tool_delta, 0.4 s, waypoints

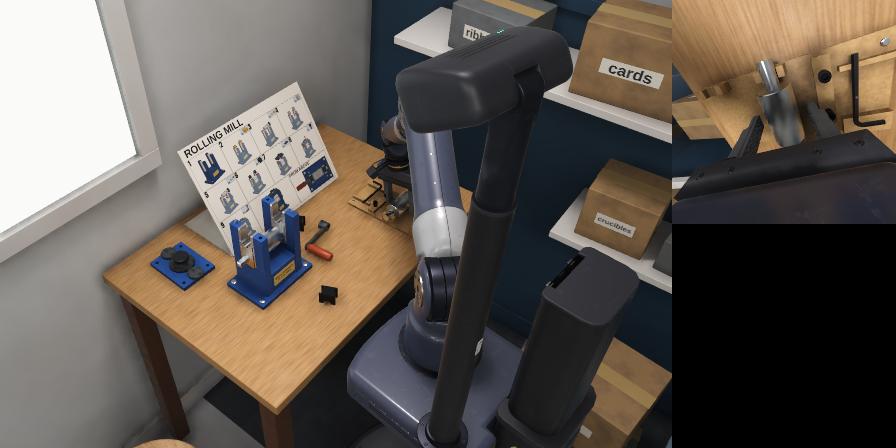R 174 1136 1300, 10 99 -9, -77 14 62, 65. Base. Camera 1171, 0 68 73, 100 0 0

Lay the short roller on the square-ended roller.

R500500500500500500468 B500500500
